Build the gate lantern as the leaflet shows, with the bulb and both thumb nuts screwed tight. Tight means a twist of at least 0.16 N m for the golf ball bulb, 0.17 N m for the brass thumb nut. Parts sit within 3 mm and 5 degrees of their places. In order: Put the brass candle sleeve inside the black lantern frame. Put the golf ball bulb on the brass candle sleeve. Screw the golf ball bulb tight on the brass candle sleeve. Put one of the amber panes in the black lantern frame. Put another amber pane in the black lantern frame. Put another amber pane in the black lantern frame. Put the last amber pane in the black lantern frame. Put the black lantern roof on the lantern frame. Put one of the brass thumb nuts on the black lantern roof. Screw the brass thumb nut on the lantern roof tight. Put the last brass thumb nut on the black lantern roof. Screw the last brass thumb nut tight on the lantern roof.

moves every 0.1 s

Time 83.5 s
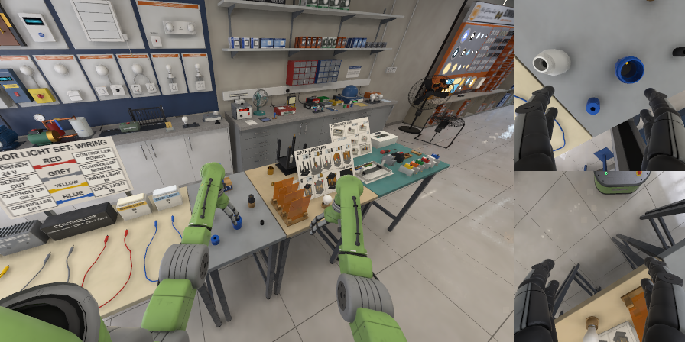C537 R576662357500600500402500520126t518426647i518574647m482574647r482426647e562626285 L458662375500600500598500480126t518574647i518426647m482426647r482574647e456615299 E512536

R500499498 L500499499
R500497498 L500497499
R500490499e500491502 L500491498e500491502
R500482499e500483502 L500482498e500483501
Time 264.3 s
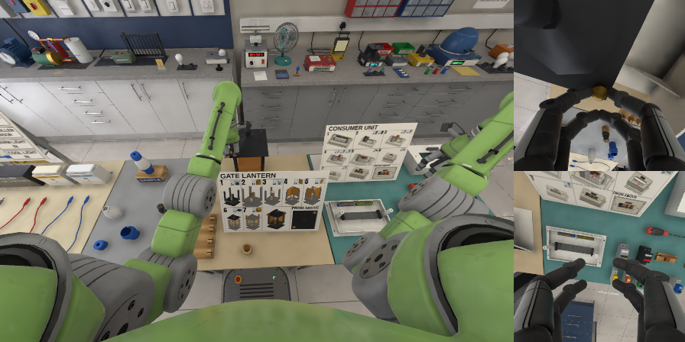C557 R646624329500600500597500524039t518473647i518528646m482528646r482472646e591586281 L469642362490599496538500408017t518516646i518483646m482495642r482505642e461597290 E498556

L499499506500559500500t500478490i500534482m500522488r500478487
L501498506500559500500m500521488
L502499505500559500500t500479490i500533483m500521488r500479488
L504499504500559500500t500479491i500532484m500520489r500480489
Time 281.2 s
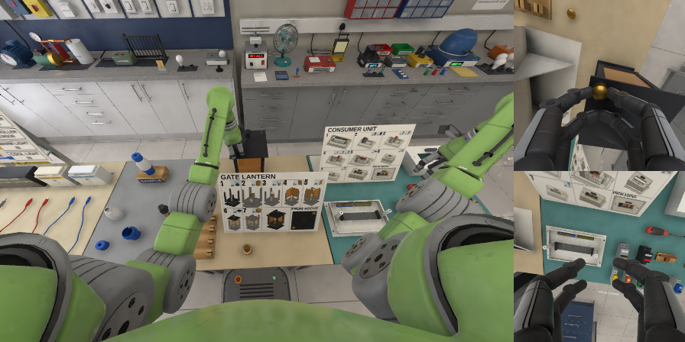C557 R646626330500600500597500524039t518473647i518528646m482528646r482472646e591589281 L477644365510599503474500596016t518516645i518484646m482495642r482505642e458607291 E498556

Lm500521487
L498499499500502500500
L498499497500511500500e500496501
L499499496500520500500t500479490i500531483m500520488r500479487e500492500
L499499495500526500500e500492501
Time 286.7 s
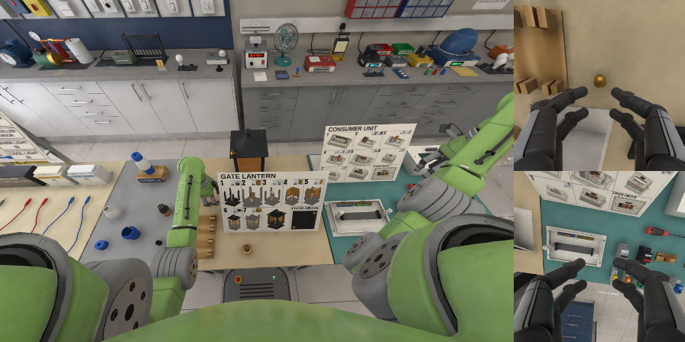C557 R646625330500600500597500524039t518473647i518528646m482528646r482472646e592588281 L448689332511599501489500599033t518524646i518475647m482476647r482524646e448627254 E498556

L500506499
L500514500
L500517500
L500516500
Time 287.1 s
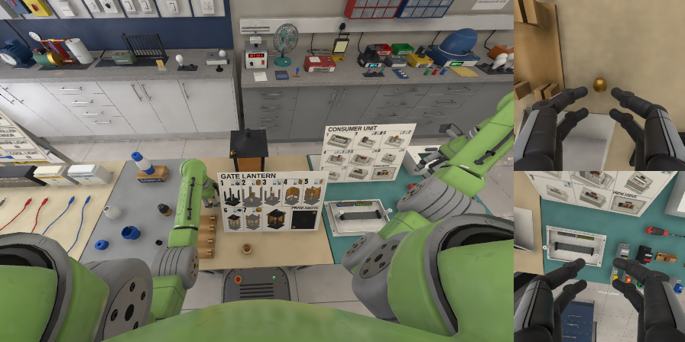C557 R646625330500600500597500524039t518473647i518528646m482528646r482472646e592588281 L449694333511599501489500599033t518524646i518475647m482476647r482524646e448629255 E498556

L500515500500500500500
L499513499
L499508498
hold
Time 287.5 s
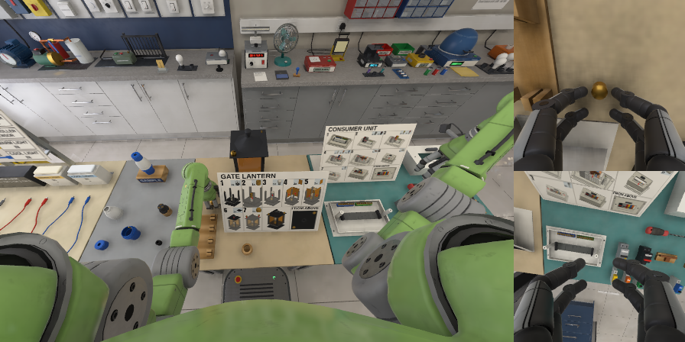C557 R646625330500600500597500524039t518473647i518528646m482528646r482472646e592588281 L449699333511599501489500599033t518524646i518475647m482476647r482524646e448630255 E498556

hold
hold
Lt500498500i500503500m500503500r500498500
Lt500492500i500508500m500508500r500493500
Lt500497500i500503500m500502500r500498500
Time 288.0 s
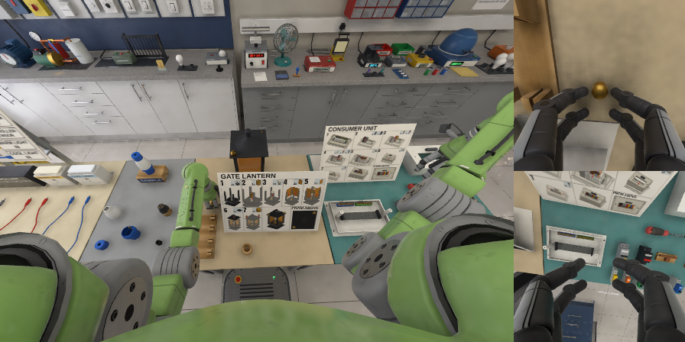C557 R646625330500600500597500524039t518473647i518528646m482528646r482472646e592588281 L449699333511599501489500599031t518523646i518476647m482477647r482523646e448630255 E498556

Lt500492498i500513496m500513496r500487497
Lt500499500i500502500m500502500r500499500
Lt500496501m500504501r500497501
Lt500502501i500498501m500501502r500499502
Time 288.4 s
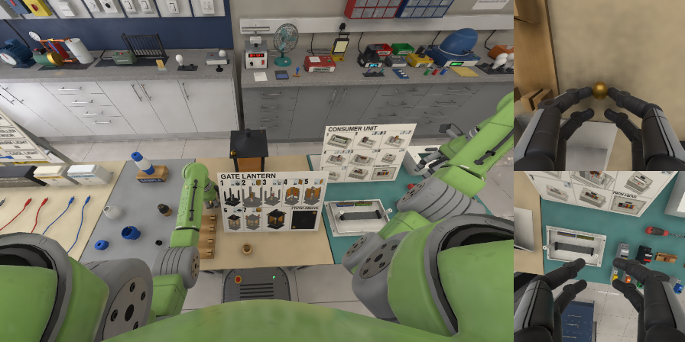C557 R646625330500600500597500524039t518473647i518528646m482528646r482472646e592588281 L449699333511599501489500599021t518518646i518482646m482484646r482516646e448630255 E498556

Lt500499500i500501500m500501500r500498500
L499500499t500487494i500520492m500518492r500482492
Lt500474487i500536481m500533480r500468481
Lt500471485i500539477m500535478r500466479
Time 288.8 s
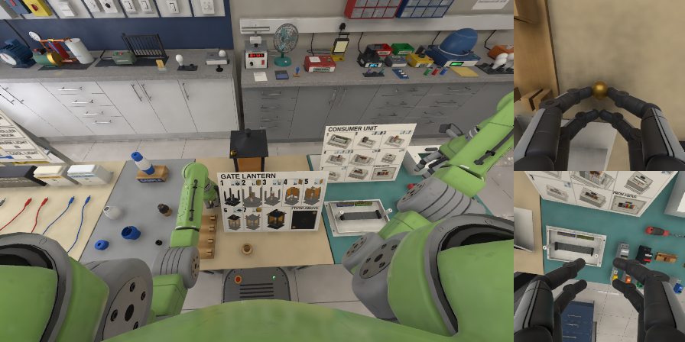C557 R646625330500600500597500524039t518473647i518528646m482528646r482472646e592588281 L449699333511599501489500599017t518516646i518484646m482495642r482506642e448630255 E498556

L499497499t500474487i500536480m500525484r500476485
L498484500500497500500t500476488i500535481m500523486r500477487
L496469503499493500500t500477489i500534482m500522487r500479488
L491456511498482501500i500533483m500521488r500479489
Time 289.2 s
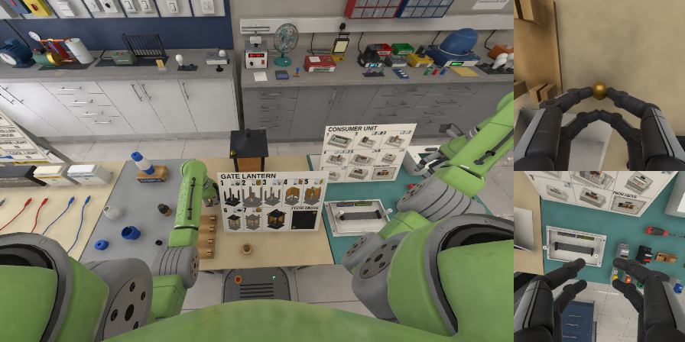C557 R646625330500600500597500524039t518473647i518528646m482528646r482472646e592588281 L448693334511599501485500599016t518516646i518484646m482495642r482505642e448628256 E498556

L487450518497472502500t500478490i500532484m500520489r500480489
L486445524496464503500t500479490i500531484r500481489
L488444525496459503500m500519489r500481489
L495443523496456503500t500480491i500530485r500482490e499469529
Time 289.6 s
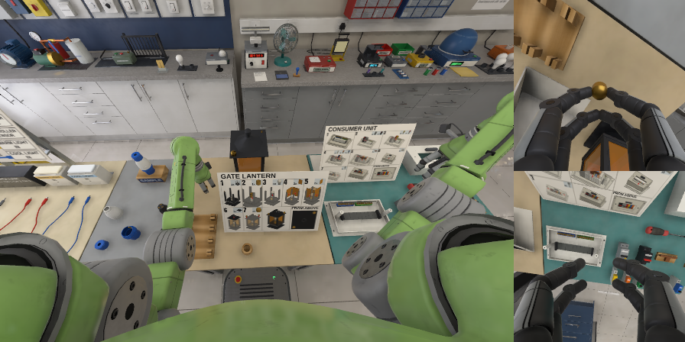C557 R646625330500600500597500524039t518473647i518528646m482528646r482472646e592588281 L443671343507600501441503580016t518516646i518484646m482495642r482505642e447617265 E498556

L502443520497455503500m500518490r500483491e501471528
L508442519498458504500i500529486e504472528
L512445518499463503500t500481491e505470527
L511453515499472502500t500481492m500517491r500484491e505472524
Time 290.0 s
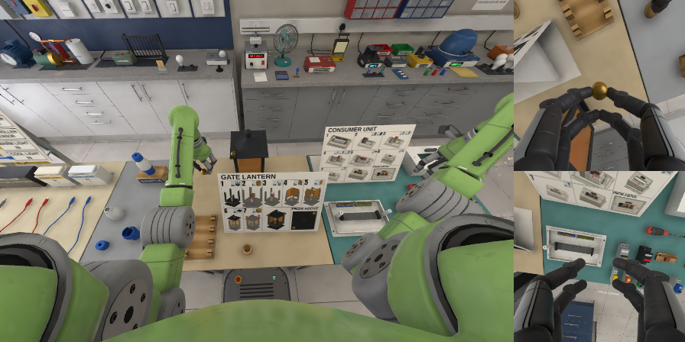C557 R646626330500600500597500524039t518473647i518528646m482528646r482472646e592589281 L445652350502600500408502539016t518516646i518484646m482495643r482505642e448606276 E498556

L508464511499481501500
L504480506500490501500
L501492501500497500500i500528487r500484492
Lt500482492i500527487m500516491r500485492
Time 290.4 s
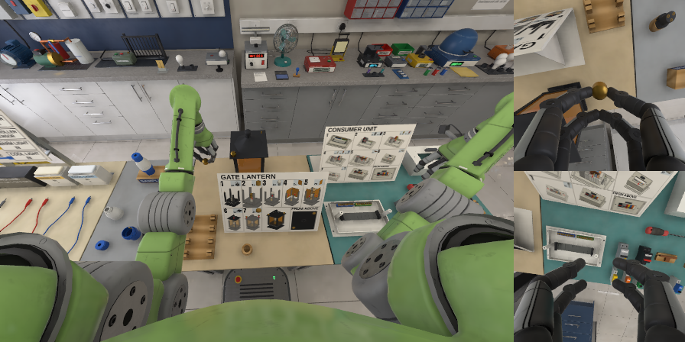C557 R646626330500600500597500524039t518473647i518528646m482528646r482472646e591589281 L448639354500600500401500516016t518516646i518484646m482495643r482505642e449599280 E498556

Li500526488m500515492r500486493
Lt500483492i500525488
Lm500514492r500487493
B504499500
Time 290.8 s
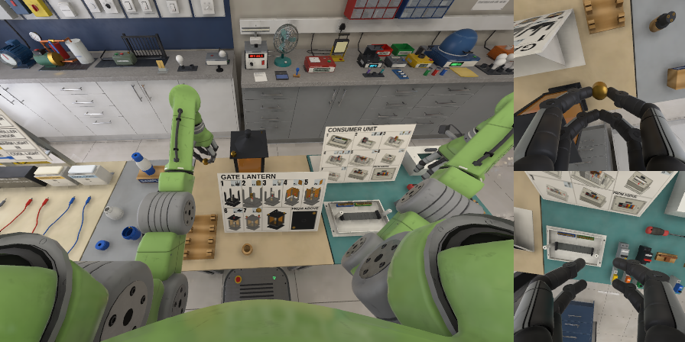C557 R646626330500600500597500524039t518473647i518528646m482528646r482472646e592589281 L448639354500600500401500517016t518516646i518484646m482495643r482506643e449599280 E498556

B513496501
B525491501
B534488501
L501502506 B535488501
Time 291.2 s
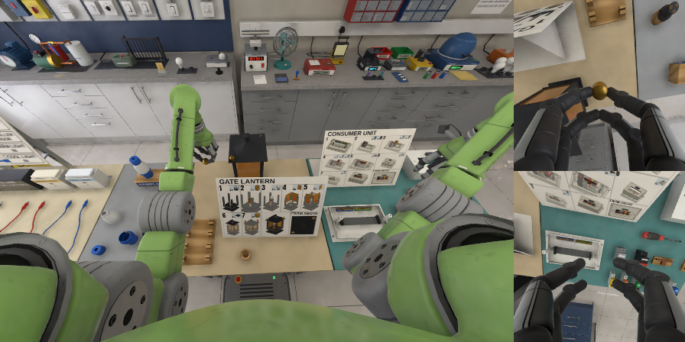C556 R647625331500600501597500524039t518473647i518528646m482528646r482472646e593589284 L449639356501600500401501517016t518516646i518484646m482495643r482506643e450599283 E498556

B528491501
B515495501
hold
hold
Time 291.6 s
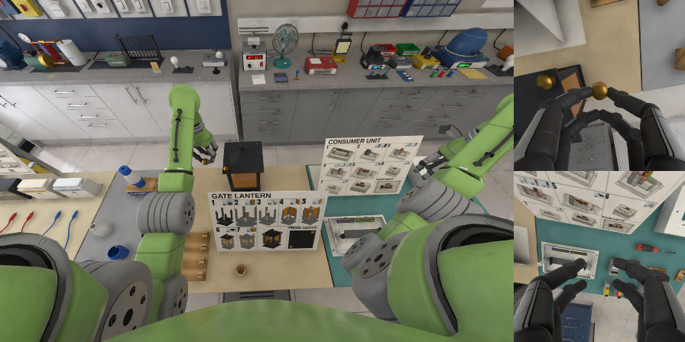C558 R646627327499600499597501524039t518473647i518528646m482528646r482472646e590588275 L447640352500600499401500517016t518516646i518484646m482495643r482506643e448598274 E498556

hold
hold
hold
hold
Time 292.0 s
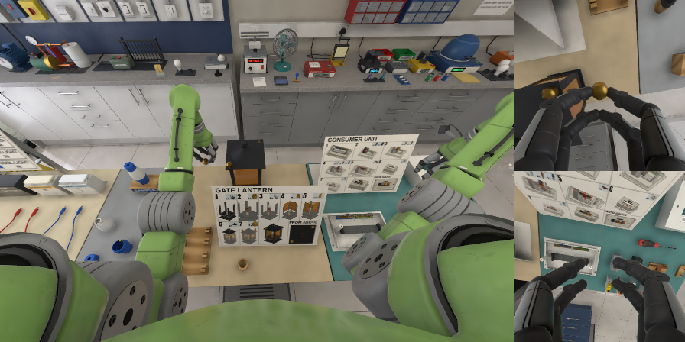C556 R647626331500600501597500524039t518473647i518528646m482528646r482472646e593589284 L449639356501600500401501517016t518516646i518484646m482495643r482506643e450599283 E498556

hold
hold
hold
hold
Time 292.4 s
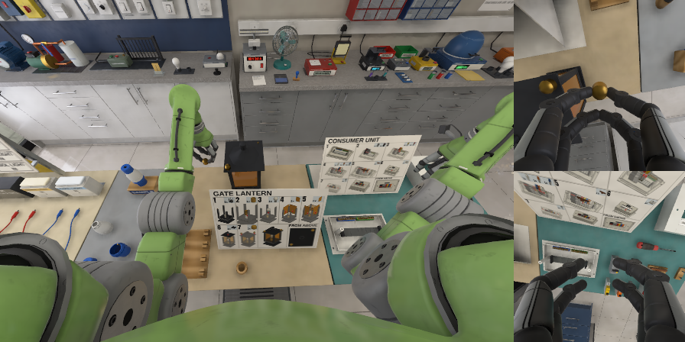C557 R646626329499600500597500524039t518473647i518528646m482528646r482472646e591589279 L448639354500600499401500517016t518516646i518484646m482495643r482506643e449599279 E498556

L509494507501493500500
R499500501 L521492523500484501500
L531491535500473502500
L535491540501464503500
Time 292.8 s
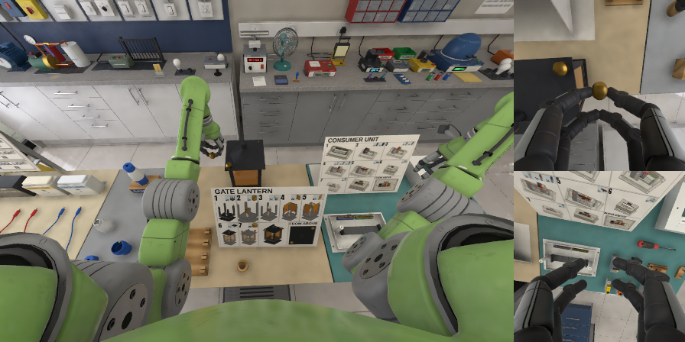C557 R647626330500600500597500524039t518473647i518528646m482528646r482472646e592589282 L456637363499600499400499496016t518516646i518484646m482495643r482506643e453594289 E498556

L537489540503457503500
L537488537505453503500
R498497495 L539489532506451503500
L542491527506452502500
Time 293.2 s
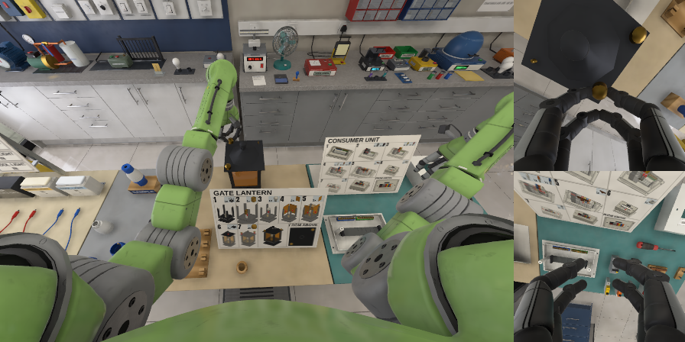C557 R646626329500600500597500524039t518473647i518528646m482528646r482472646e591589280 L468634376494600500418495443016t518516646i518484646m482495643r482506643e461581301 E498556

L546496517506457502500
L547502507506463501500
L540508499505473501500
L527510494504482500500
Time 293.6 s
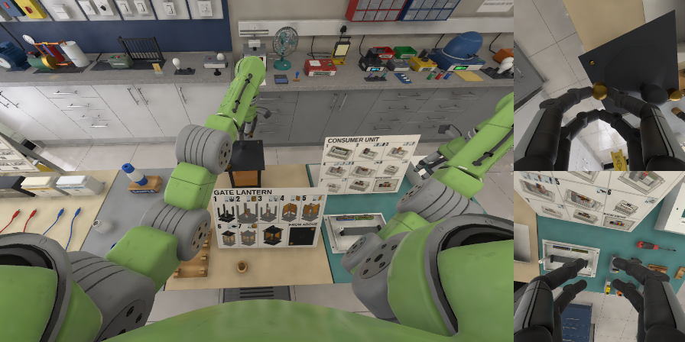C557 R646626330500600500597500524039t518473647i518528646m482528646r482472646e591589281 L489634383490599502466499406016t518516646i518484646m482495643r482506643e471576308 E498556

L513508493502491500500
Le503530501
hold
hold
